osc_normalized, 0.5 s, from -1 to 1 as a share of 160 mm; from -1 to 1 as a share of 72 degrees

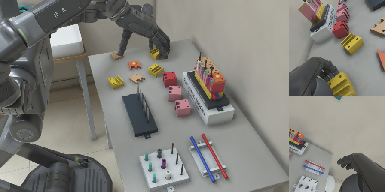R 424 -240 533, 0 0 -100, 100 0 0, 96, tips 15 -12 123, 21 106 124, 4 106 125, -13 107 122, -28 104 102. L 539 467 33, 1 0 -100, -58 82 0, 52, tips 15 -11 124, 21 -78 125, 4 -78 125, -13 -78 122, -28 -76 109. Base. Camera 381 -965 1037, 5 73 -68, 100 -7 -1

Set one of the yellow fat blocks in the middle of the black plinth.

[0.005, 0.006, -0.001, 0.000, 0.000, 0.000, -1.00, 0.000, 0.000, 0.000, 0.000, 0.000, 0.000, 0.000, 0.000, 0.000, 0.000, 0.000, 0.000, 0.000, 0.000, 0.000, -0.018, -0.089, 0.177, -0.002, 0.001, 0.027, 0.24, 0.001, -0.036, -0.008, 0.001, 0.025, 0.000, 0.000, 0.006, 0.003, 0.000, 0.000, 0.000, 0.000, 0.009, 0.000, 0.000, 0.000, 0.000]
